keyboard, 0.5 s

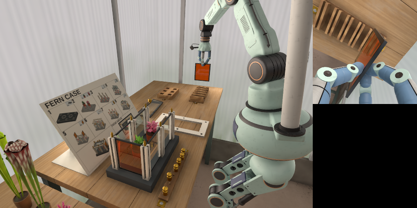R 323 280 1269, 0 100 1, 40 -1 92, 0, tips 0 -10 146, 6 4 145, -5 4 146. Base. Camera 504, -1 42 91, 100 2 0

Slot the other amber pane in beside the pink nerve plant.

> a57 r20 s104 j1 z18
